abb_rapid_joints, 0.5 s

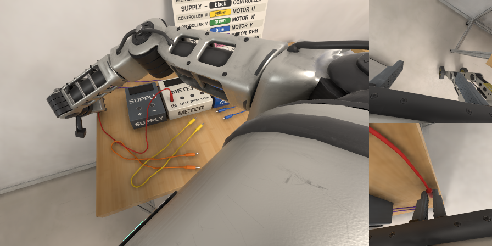R joints 82 0 -119 57 55 -65 -75, 619 -65 27, 56 -29 -77, 47 89 0, 11. L joints -25 66 52 127 83 -111 11, 294 428 216, 20 -3 -98, -15 -99 0, 110. Torso joints 477. Base. Head -43 54. Camera 94 -49 480, 43 -39 -81, -68 -73 0
T_ROB_R: MoveAbsJ [82.4,0.2,-119.0,57.0,55.5,-64.7,-75.0], vmax, fine, tool0;
T_ROB_R: g_MoveTo 10.6;
T_ROB_L: MoveAbsJ [-25.1,66.2,51.6,126.7,83.5,-110.7,10.7], vmax, fine, tool0;
T_ROB_L: g_MoveTo 110.0;
Set_torso [477.2];
Set_base [0.0,0.0,0.0];
Set_head [-42.7,54.4];

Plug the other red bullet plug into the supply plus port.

T_ROB_R: MoveAbsJ [92.4,1.4,-112.1,58.9,68.0,-76.9,-78.2], vmax, fine, tool0;
T_ROB_R: g_MoveTo 0.0;
T_ROB_L: MoveAbsJ [-24.9,66.4,51.8,126.6,83.8,-110.9,10.8], vmax, fine, tool0;
Set_torso [475.6];
